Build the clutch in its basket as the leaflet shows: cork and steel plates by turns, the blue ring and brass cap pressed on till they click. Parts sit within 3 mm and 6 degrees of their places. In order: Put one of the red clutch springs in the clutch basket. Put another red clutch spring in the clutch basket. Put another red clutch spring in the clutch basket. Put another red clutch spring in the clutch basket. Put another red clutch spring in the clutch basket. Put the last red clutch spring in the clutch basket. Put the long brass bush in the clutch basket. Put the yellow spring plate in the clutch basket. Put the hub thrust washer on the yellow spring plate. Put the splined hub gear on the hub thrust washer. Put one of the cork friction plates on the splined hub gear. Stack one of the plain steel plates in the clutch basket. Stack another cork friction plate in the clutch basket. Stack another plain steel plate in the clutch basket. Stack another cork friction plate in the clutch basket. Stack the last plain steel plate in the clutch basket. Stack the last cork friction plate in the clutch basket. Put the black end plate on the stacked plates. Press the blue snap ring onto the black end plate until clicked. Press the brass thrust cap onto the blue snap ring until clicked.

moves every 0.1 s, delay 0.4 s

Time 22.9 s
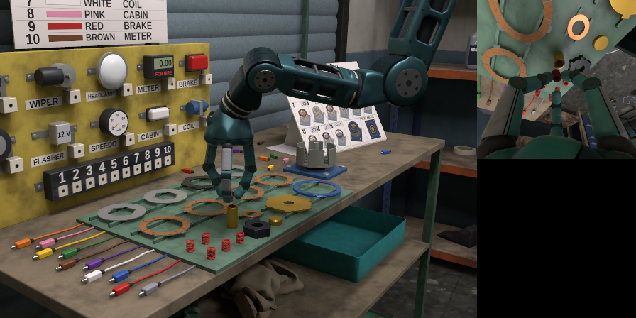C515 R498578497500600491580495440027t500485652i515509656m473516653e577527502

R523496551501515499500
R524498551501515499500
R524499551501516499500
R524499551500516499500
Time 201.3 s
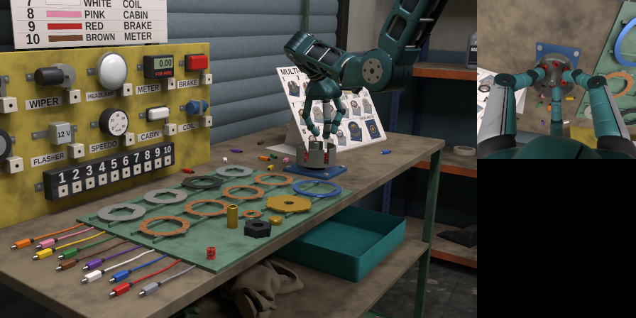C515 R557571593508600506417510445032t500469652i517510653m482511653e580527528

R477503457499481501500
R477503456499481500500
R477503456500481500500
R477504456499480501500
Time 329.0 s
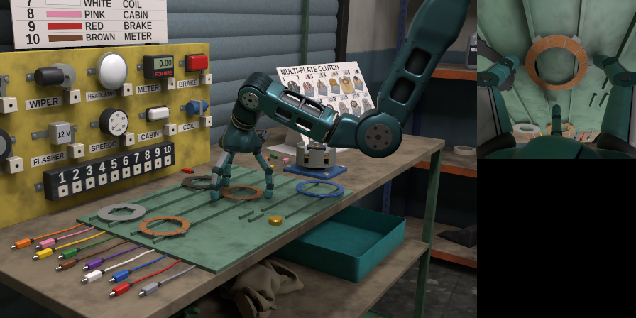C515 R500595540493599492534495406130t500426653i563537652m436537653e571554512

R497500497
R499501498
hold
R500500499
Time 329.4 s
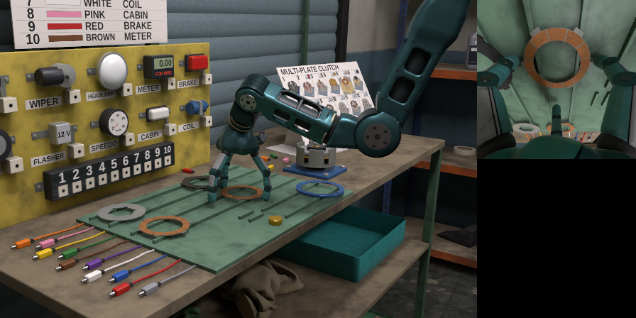C515 R498595538493599492534495406130t500426653i563537652m436537653e571554512

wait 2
Rt500505500i494497501
hold
Ri493496501
Rt500503500i492496501
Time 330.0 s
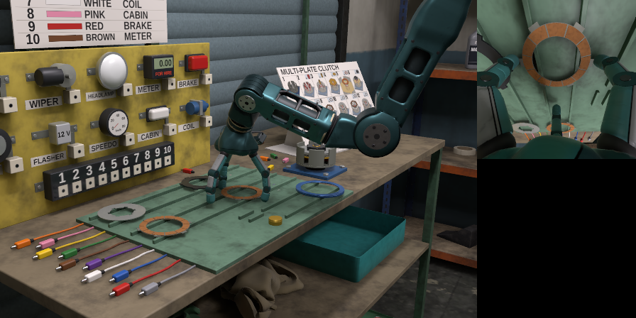C515 R498595537493599492534495406128t500429653i562536653m436537653e570554512

Rt500504500i492495501
hold
Rt500506500
Rt500507500
Rt500509501
Rt500510501
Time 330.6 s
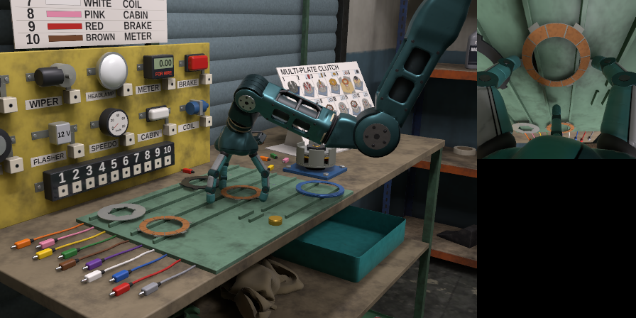C515 R498595537493599492534495406125t500430652i560535653m436537653e570554512

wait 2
R500497500
R500494500
R500491500
R501489501
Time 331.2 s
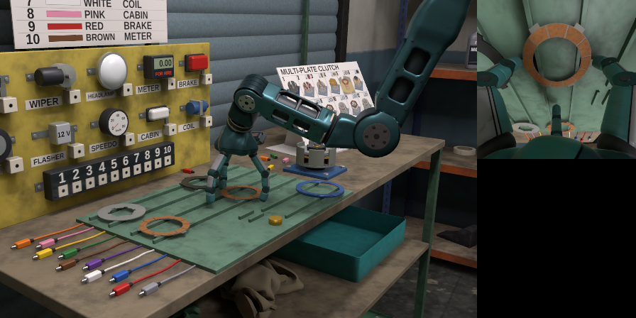C515 R498595537493599492534495406125t500432652i561535652m436537653e570554512

R504488506500501500500
R509487513500503500500
R517486522500505500500
R523485529500506499500
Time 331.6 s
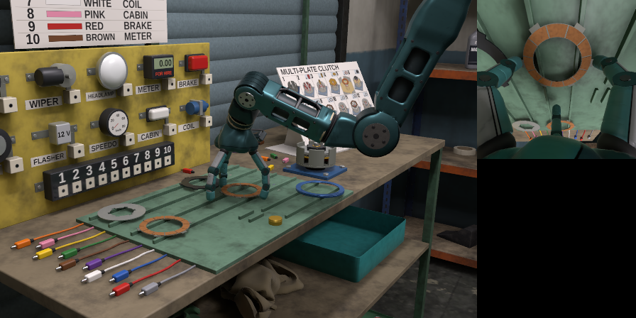C515 R498593537493599492534495406125t500432652i561535652m436537653e570553512

R529485536500508499500
R532486541500509500500
R534486543500509500500
R534486543500509499500
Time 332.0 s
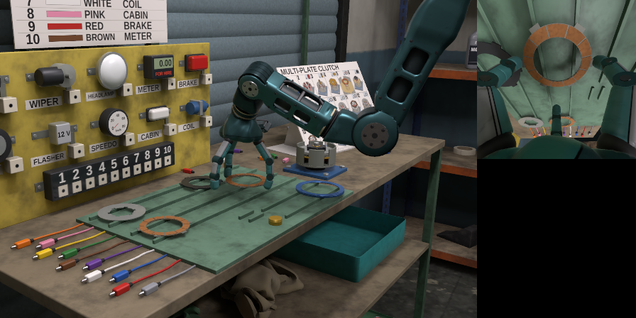C515 R503587544492599493530495405125t500432652i561535652m436537653e571554515

R534486543500510499500
R533487543501510500500
R533488543501510500500
R534490543500509499500
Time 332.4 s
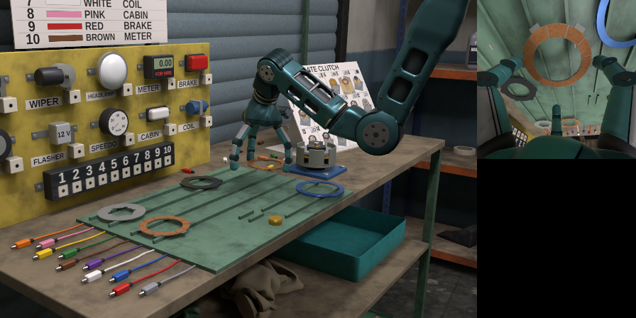C515 R516581560492599493518495402125t500432652i561535652m436537653e575554520

R534492543500509499500
R533494543501509499500
R530498539501508500500
R525500533501507500500
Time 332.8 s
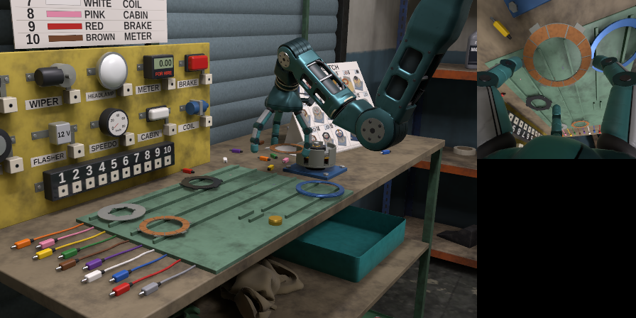C515 R530576578490599494504495400125t500432652i561535652m436537653e577553528

R518503523500505500500
R511504514501503499500
R506505506501502499500
R502504502
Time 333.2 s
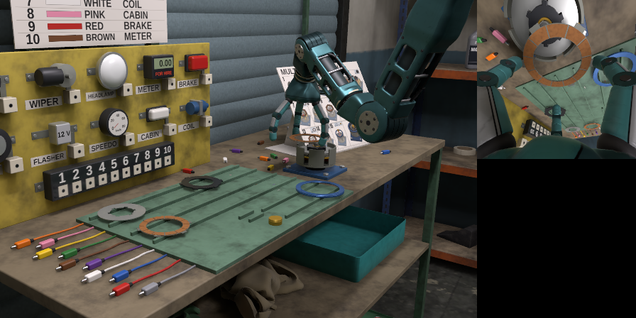C515 R543574595490599495492494400125t500432652i561535652m436537653e580551535

hold
hold
hold
hold
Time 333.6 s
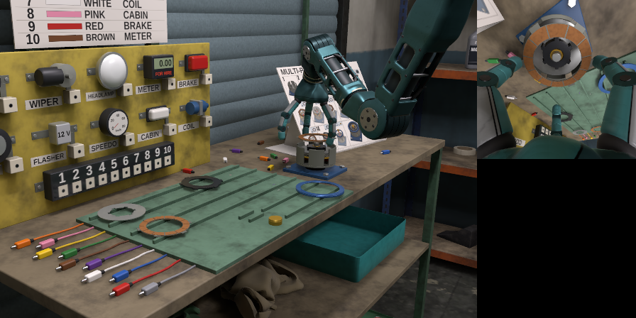C515 R547576600490599496487495401125t500432652i561535652m436537653e581551537

hold
R500505500
R500509501499501501500
R500510501
R500507501
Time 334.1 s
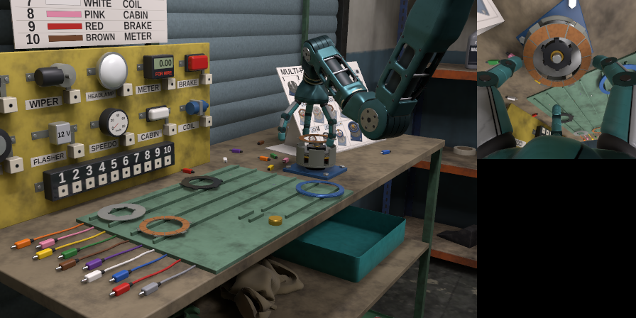C515 R547576600491599496487495401125t500432652i561535652m436537653e581551537

R500506500
R500505500
R500506500
R500508500
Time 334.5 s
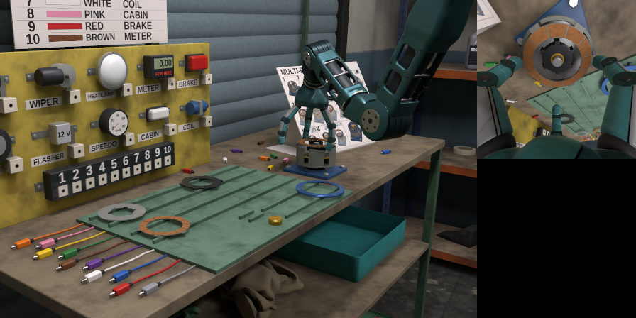C515 R547580601490599495487494401125t500432652i561535652m436537653e581552536

R500507499
hold
R500501500
hold
